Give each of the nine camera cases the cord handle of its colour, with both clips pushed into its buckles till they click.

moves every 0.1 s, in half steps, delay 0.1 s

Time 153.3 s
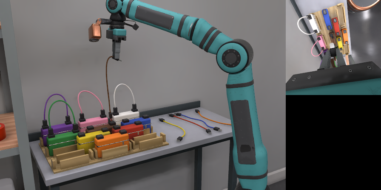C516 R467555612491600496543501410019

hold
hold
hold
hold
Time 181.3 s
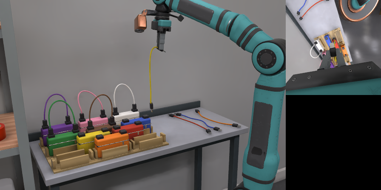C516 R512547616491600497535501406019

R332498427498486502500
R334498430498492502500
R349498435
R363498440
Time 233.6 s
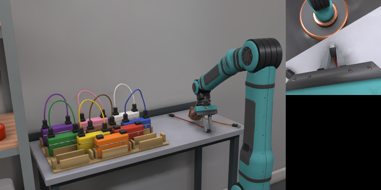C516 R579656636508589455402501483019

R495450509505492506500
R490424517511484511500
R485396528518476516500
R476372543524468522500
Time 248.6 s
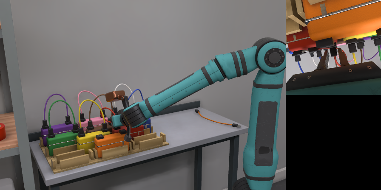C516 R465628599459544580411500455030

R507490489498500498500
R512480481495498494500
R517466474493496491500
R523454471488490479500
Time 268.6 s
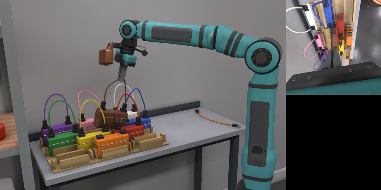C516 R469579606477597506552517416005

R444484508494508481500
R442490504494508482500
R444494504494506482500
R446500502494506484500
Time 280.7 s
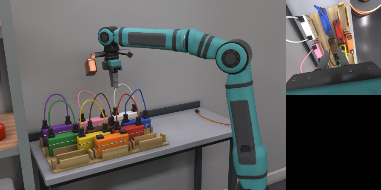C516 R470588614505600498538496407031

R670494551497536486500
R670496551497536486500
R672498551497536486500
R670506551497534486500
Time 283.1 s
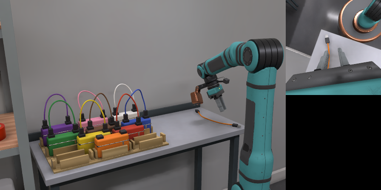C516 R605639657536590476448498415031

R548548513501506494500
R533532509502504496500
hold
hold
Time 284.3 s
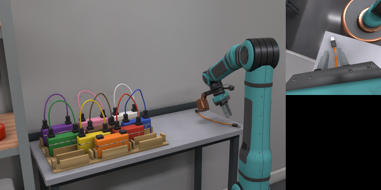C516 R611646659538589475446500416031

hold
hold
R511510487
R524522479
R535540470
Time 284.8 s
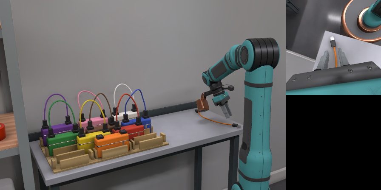C516 R612647658538589475446500416031

R537550468500498500500
R530550475
R518540484
R509524491
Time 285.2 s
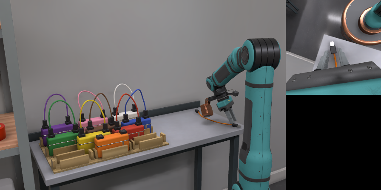C516 R617654654538589475446500416031

hold
hold
hold
hold
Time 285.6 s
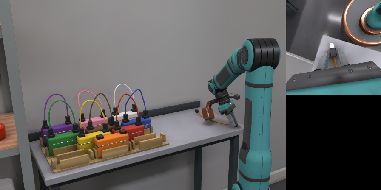C516 R618657653538589475446500416031

R500498498500500500470
hold
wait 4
R500494498
R500484498
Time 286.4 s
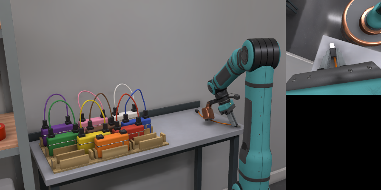C516 R618657653538589475446500416019

R496468502502498504500
R493446511503496508500
R490420523505494514500
R486392536508490521500
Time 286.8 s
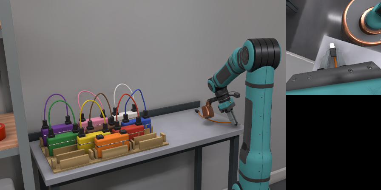C516 R617652655537590477447499415019

R479370552511486527500
R471356571511482533500
R465350588514480537500
R458352601514480537500
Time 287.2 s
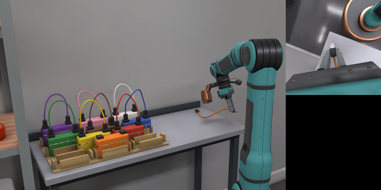C516 R614632663524596484454497411019

R453356611516480535500
R450366622515482533500
R445376632513482529500
R442388639513482527500
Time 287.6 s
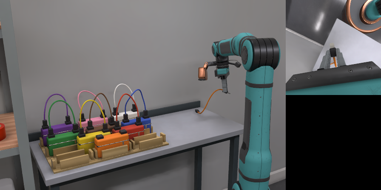C516 R606610681507599493464496407019

R440394643512482523500
R440400641512482521500
R445396630510484517500
R451388614507484513500
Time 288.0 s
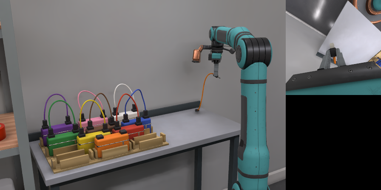C516 R597594703495600499474498403019

R463384590507486509500
R472384565505488506500
R482396540
R490410519502494502500
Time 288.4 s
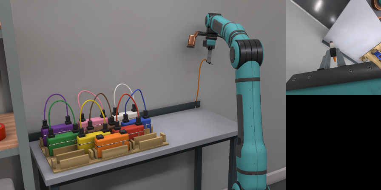C516 R592576717490599502481500402019

R495434507
R498460500
hold
hold
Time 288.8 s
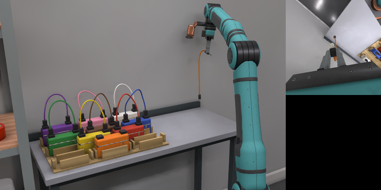C516 R591567719489599502483500401019

hold
hold
hold
hold
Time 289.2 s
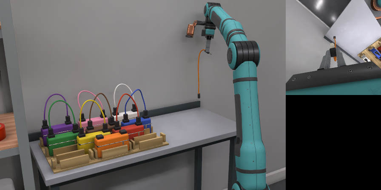C516 R591566719489599502483500401019

hold
hold
hold
R500478498500498500500
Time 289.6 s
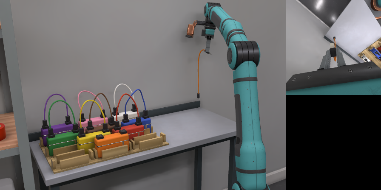C516 R591566719489599502483500401019

R500456498500496500500
R499424494500492500500
R495404486500490500500
R491402475504486500500
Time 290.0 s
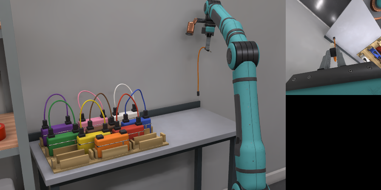C516 R591560719489599502486500401019

R484416461508484499500
R478444446506484499500
R473468428500482500500
R465486411496482500500
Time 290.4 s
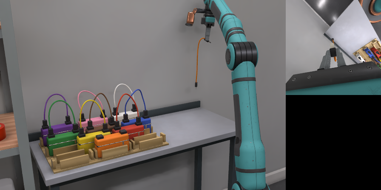C516 R588548713490599504494503400019

R459494394494482499500
R451496376496482498500
R445496359498482498500
R440498345500482500500
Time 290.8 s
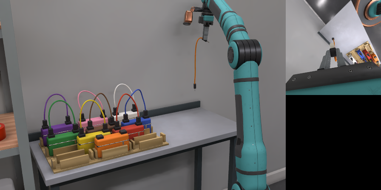C516 R582547697490600500504500400019

R435498336500482500500
R432498330500482502500
R432498328498482502500
R432498328498482502500
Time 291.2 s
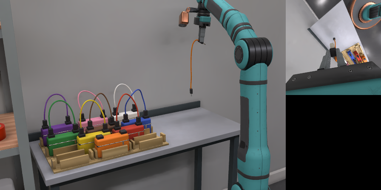C516 R571547673491600499514501401019

R432498326498482500500
R430496328498482500500
R426496331500482500500
R419496339500482502500
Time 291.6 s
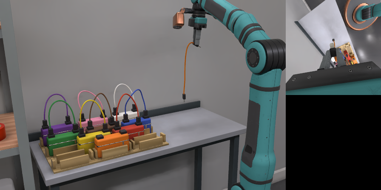C516 R561547646491600498523500403019

R410498346498482502500
R399498358498482502500
R390498366498482502500
R379498378498482502500
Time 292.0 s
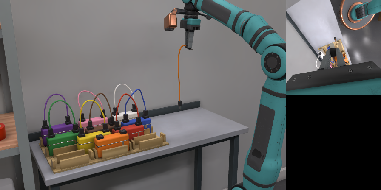C516 R547547622492600497533500405019

R370496387498484502500
R357498398498486502500
R348498405498488502500
R343498416
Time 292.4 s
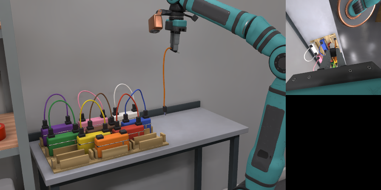C516 R526547605492600497541500409019

R343496424
R352498433498498502500
R363498442
R380504448
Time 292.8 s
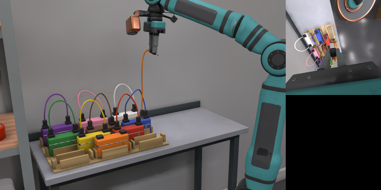C516 R503547594492600496543500410019

R397512456
R414524465
R431534471
R450536479
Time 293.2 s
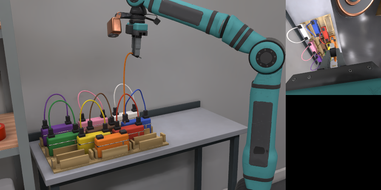C516 R487550587491600496543500410019

R466530485
R483518492
hold
hold
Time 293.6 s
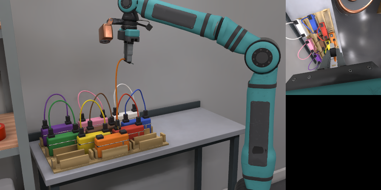C516 R481555584491600496543500410019

hold
hold
hold
hold
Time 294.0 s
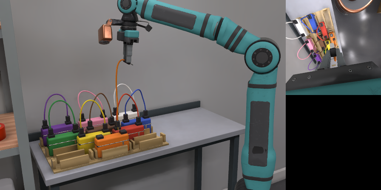C516 R481555584491600496543500410019

R504496502
hold
hold
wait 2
R502506502500494500500
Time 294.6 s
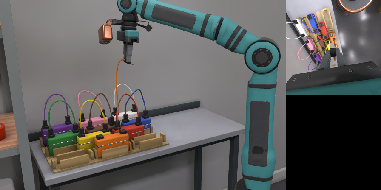C516 R481555585491600496543500410019

R498518502500490502500
R486534499498486504500
R471552495495486509500
R451572491491488515500
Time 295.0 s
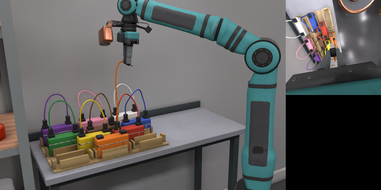C516 R480558585490599495548500412019

R435590491490496523500
R420598488489514529500
R414600487487536533500
R416594488488558535500
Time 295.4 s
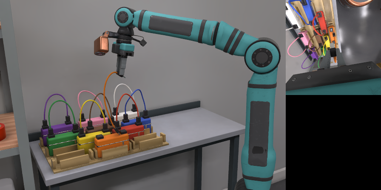C516 R469572583479597490548501412019

R423588494492578535500
R437578496495594533500
R449568497499604528500
R459560494502606524500
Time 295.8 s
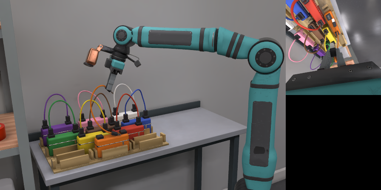C516 R457586582461592498508501400019

R465554492504604522500
R469554487508598523500
R474558485515592525500
R478564480521584528500
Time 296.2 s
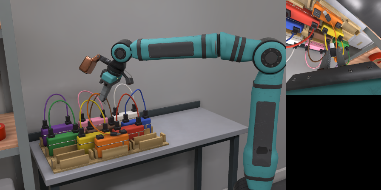C516 R451596581457587524454501411019

R482572478527578531500
R483580474534570535500
R489588471540558536500
R493588471544544536500
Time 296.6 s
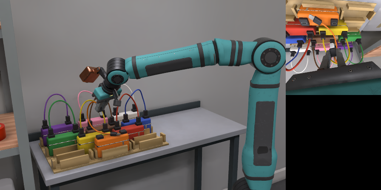C516 R448608578460575554421502438019

R499576472541530532500
R502560476537518526500
R504542481528510519500
R507526487520504514500
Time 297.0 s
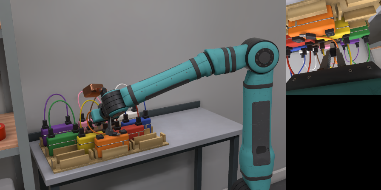C516 R448620574460554574412501453019

R505514491
hold
hold
hold
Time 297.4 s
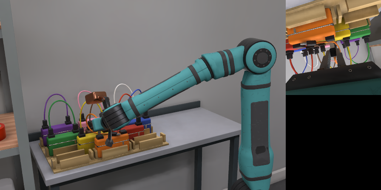C516 R448623572459547578411500454019

hold
hold
R504502502
R504508504502502500500
R504516504
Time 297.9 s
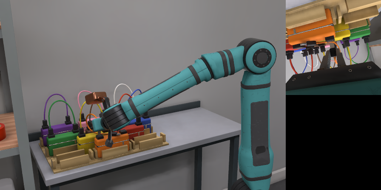C516 R448623572459547578411500454019

R504520502
R504520500
R504520500
R502524500
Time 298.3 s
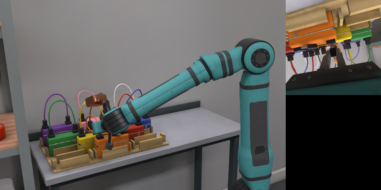C516 R448626573460546579411500454019

R502528500
R502524500
R502518500498500498500
R502508502
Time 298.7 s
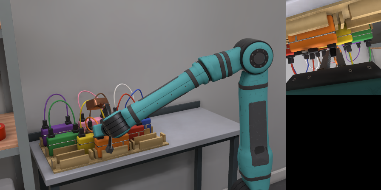C516 R449629573459545580411500454019

R502500502
R502498502
hold
hold
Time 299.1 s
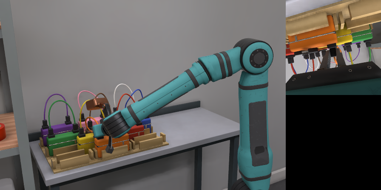C516 R448629573460546579411500454019

hold
R502498500500500500511
hold
hold
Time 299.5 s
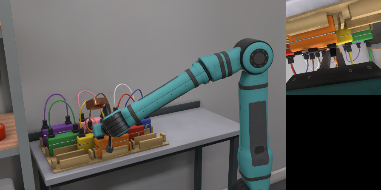C516 R448629573460546579411500454030

hold
R504494498
R507490491
R512480483498498498500
R517466474495498494500
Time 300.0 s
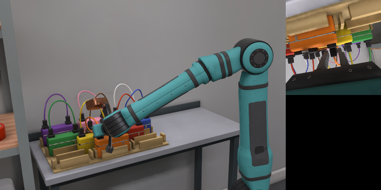C516 R449628572460546579411500454030

R523454471491494487500
R527448473485488475500
R528450483476480460500
R530452495466470445500
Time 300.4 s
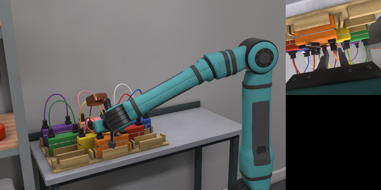C516 R452622568461554575413506451030

R527462507457462436500
R524476520451454433500
R523490528449448431500
R524502534445442433500
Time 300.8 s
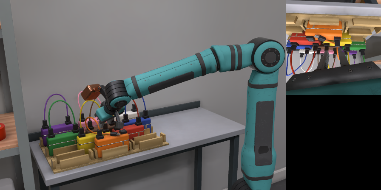C516 R456617569472580553429520432030

R524510536441438436500
R522516536440438444500
R519516532445442451500
R517516528452450463500
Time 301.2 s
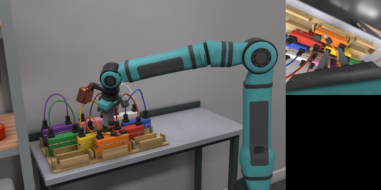C516 R459619575491598520461515409030

R514512523463462472500
R512508515476476482500
hold
hold
